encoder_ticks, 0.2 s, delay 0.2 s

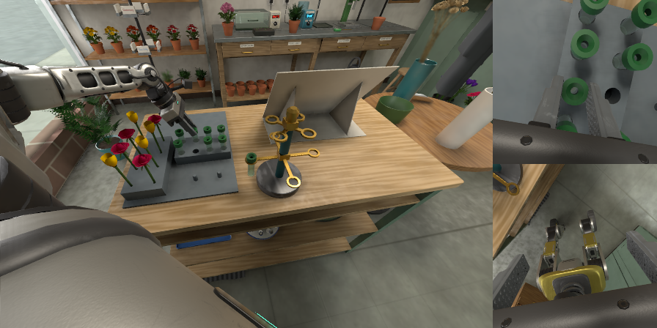R joints 144 30 -103 101 -42 97 -112, 327 -96 422, 0 0 -100, 0 -100 0, 110. L joints 86 79 -101 79 -66 61 -59, 459 464 96, 27 -32 -91, -77 -64 0, 27. Torso joints 472. Base. Head 30 48. Camera 108 39 484, 58 33 -74, 50 -87 0
3692,2391,870,3196,1573,3152,776,110,3026,2951,903,2952,1295,2738,1382,27,472,0,0,2048,2389,2594

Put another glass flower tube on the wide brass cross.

3692,2391,870,3197,1573,3152,776,110,3059,2964,927,2967,1277,2790,1408,1,472,0,0,2048,2389,2594
